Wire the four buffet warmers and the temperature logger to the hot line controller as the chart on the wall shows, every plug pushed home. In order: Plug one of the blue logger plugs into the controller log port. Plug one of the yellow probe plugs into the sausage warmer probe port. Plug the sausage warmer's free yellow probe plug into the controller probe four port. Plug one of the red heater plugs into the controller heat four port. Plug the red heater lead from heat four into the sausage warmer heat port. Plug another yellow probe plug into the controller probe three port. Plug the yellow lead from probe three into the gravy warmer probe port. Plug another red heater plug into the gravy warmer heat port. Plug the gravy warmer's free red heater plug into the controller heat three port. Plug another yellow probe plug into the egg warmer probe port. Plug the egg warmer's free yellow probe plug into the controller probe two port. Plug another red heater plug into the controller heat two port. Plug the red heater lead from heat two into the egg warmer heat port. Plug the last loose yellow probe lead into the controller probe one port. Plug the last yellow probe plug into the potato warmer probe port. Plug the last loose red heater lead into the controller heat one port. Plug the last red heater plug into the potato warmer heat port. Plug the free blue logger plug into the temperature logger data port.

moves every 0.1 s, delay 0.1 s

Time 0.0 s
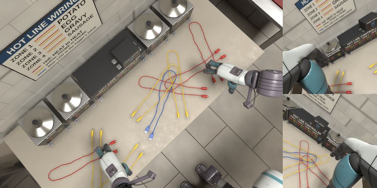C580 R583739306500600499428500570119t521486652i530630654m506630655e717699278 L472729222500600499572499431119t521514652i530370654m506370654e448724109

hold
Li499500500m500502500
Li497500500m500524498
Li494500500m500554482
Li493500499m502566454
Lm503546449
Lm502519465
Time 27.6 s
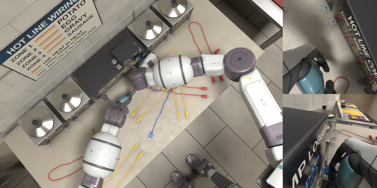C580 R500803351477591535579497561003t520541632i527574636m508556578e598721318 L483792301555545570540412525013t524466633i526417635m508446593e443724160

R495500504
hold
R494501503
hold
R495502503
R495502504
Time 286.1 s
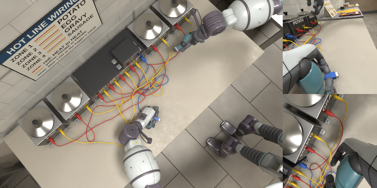C580 R540772352425545450528588537014t524534633i526583635m509554593e684723393 L516814269540591494472506404003t526460631i527426635m509445583e529722158

L500501500500501500500
L500496500
L500490498500501500500t501483493m500499498
L497484488500505500500t502485494i503515492
L494483476500510500500t502489496i503511494m500499498
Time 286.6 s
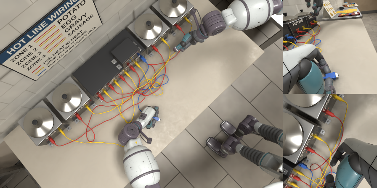C580 R539772352425545450528588537014t524534633i526583635m509554593e684723393 L516811269540591493471505405003t524459632i527426636m509445579e529721157

L489486461500517500500t501493497i501508495
L485489450500522500500t501491496i501510494e499489495
L482491443500525500500t502490496i502512494
L483492442499526500500t502488495i503514493m500500501
L484492444499527500500t502486494i503515492
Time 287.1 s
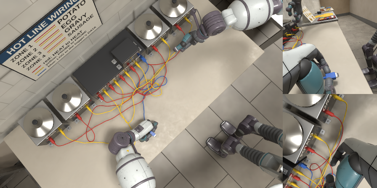C580 R539772352425545450528588537014t524534633i526583635m509554593e684723393 L509805246534592482441506420003t525459632i527426636m509444578e530716153

L485491450499528500500t502484493i502517490
L487491461498529500500
L489491472498529500500t503482492i504518490
L490491480498530500500
L491491483498530501500
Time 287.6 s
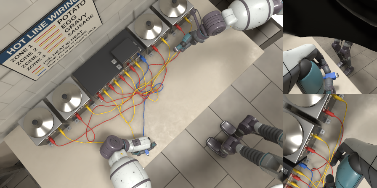C580 R539772352425545451528588537014t524534633i526583635m509554593e684723393 L502801225521593469410506457003t524459632i528426636m509444578e529714154

L492490486499531501500
L493490489499531501500
L493490495499530500500e494495513
L494490500499530500500e493494514
L495490504499530501500e493489513
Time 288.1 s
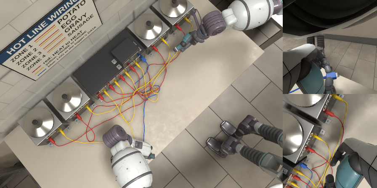C580 R539772352425545451528588537014t524534633i526583635m509554593e684722393 L497795219500593463401505513002t525458632i530426636m509444578e526712160

L496491506499530501500e492485513
L495489509499530501500e491480514
L496490511499530500500e491479516
L497490516500530500500e491477518
L498490521500530500500e492476519
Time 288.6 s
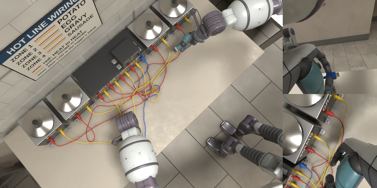C580 R539772352425545450528588537014t524534633i526583635m509554593e684723393 L494791223482593468418504557002t525458632i530426636m509444578e523705165

L499491525500530500500t504483492i501519489e492476521
L499490526500529500500e493475520
L499490529500529500500e494480519
L500490532500529500500e495487518
L500490539500530500500
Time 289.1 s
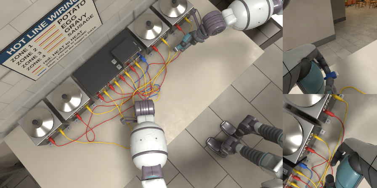C580 R539772352425545450528588537014t524534633i526583635m509554593e684723393 L493786239468593483462504593003t527459633i527426636m509444578e519692177

L501490543500530501500t502482491i504518490
L502490546500529500500
L502490548501529500500
L501490551501527500500
L503492553501526500500e497490530
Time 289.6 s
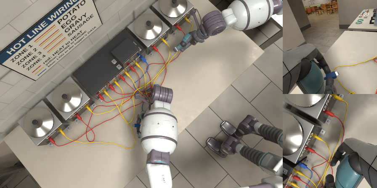C580 R539772352425545450528588537014t524534633i526583635m509554593e684723393 L493781261465594500508504600003t527459633i527426636m509444578e517689186

L504493556500523500500e497490536
L505493560501520500500e498492539
L506495562501519500500e499495541
L506493562501518501500e501494541
L506494562501518500500
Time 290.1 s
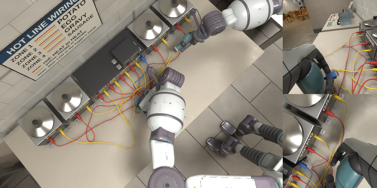C580 R539772352425545451528588537014t524534633i526583635m509554593e684723393 L495778291467594512545504589003t527459633i527426636m509444578e516685205

L506493562501518500500
L505495561501518500500
L503495559501517500500
L498498551501513500500
L494501540501509500500
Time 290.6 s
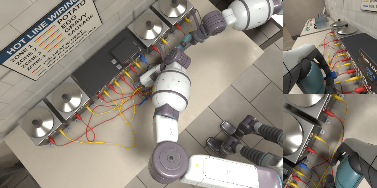C580 R539772352425545450528588537014t524534633i526583635m509554593e684723393 L498775322473594521569504572003t527459633i527426636m509444578e518683225

L491504525501505500500
L492503514
L494503505
L498501501t501485493i503515492
Lt501489495i502511495m500499498
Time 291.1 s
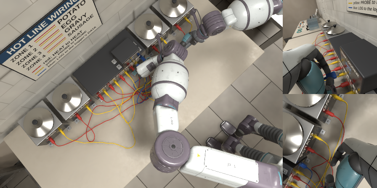C580 R539772352425545451528588537014t524534633i526583635m509554593e684723393 L495776332474594523574503567003t527459633i527426636m509444578e520684233

Lt500492496i501508496m500500499
Lt501492496
L497502502501500501500
L492504506501501501500
L490504509501501501500e502500508
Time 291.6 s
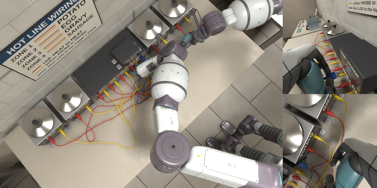C580 R539772352425545450528588537014t524534633i526583635m509554593e684723393 L494777332474593524574503567003t526459633i527426636m509444577e520685233

L490502509501501501500
L493501507t501490496i502509496m500500501
Lt501491496
hold
hold
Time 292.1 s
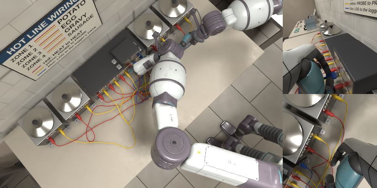C580 R539772352425545450528588537014t524534633i526583635m509554593e684723393 L491778336473593525575503566003t526459633i527426636m509444578e521685236

hold
L500499501500498501500
L499499502501495501500
L497499505501495501500
L495500506
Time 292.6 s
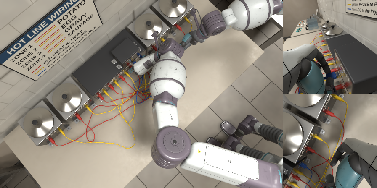C580 R539772352425545451528588537014t524534633i526583635m509554593e684723393 L490777336471592525572503570003t526459633i527426636m509444578e521685237

L496500505
L498500503500499500500
L498500501
L498500500
L497501500t502489495i501511494
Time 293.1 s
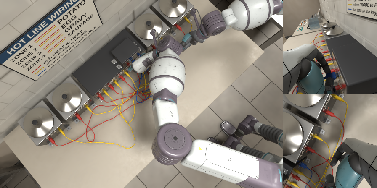C580 R539772352425545451528588537014t524534633i526583635m509554593e684723393 L489777338470592525570504571003t525459632i527426636m509444578e522686239

L498500501i501511495
L498500503t502490496i501509495
Lt503489495i502511494
L498501503500499500500t503487494i502513493
L497501504500498500500t503485493i503515492
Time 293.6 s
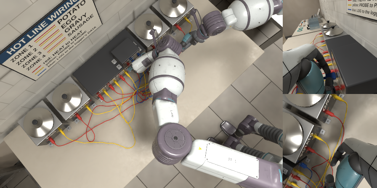C580 R539772352425545450528588537014t524534633i526583635m509554593e684723393 L488777338470592525570504571003t525459632i527426636m509444578e522686240

L496500504500498500500t503483492i503516491
L496500505t504482491i504518490
L496500505500499500500
L495501506500499500500
L495501506500499500500i497518489
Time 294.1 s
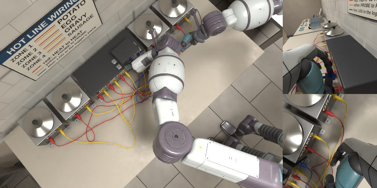C580 R540772352425545451528588537014t524534633i526583635m509554593e684723393 L487777339469592524568504573002t522458632i536427636m509444578e522687241

L496501507500499500500
Lt508482492
Lt507481491i503517491
L498500502
hold
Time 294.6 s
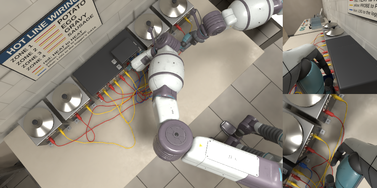C580 R539772352425545451528588537014t524534633i526583635m509554593e684723393 L487777340469592524567504574003t524459633i526427636m509444578e523687243

hold
L497502502
hold
L497502503
hold
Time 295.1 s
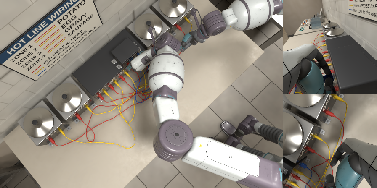C580 R540772352425545451528588537014t524534633i526583635m509554593e684723393 L487777340469592524568504574003t524459633i526426636m509444578e523687243

L497501504
hold
L496500503
L495501503
hold
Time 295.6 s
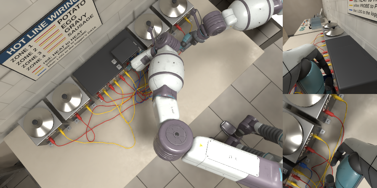C580 R540772352425545451528588537014t524534633i526583635m509554593e684723393 L487777340469592524567504574003t525458633i526426637m509444578e523687243

L496503503
hold
L497503504
hold
L496502504
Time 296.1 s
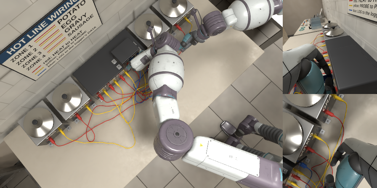C580 R540772352425545451528588537014t524534633i526583635m509554593e684723393 L486777341469592524567504574003t525458632i526426637m509444578e523687243

hold
hold
hold
hold
Lt505483492
Lt502492497i501509496
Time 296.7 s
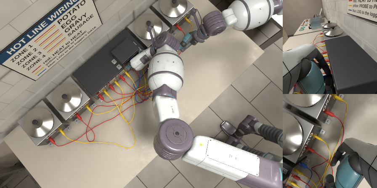C580 R540772352425545451528588537014t524534633i526583635m509554593e684723393 L486777341469592524567504574003t526458632i526426637m509444578e523687243

L498502502t499500500i500501500
Lt500501500i500499500
L499502501
Lt501501500i500498500
Lt501502500i500498500
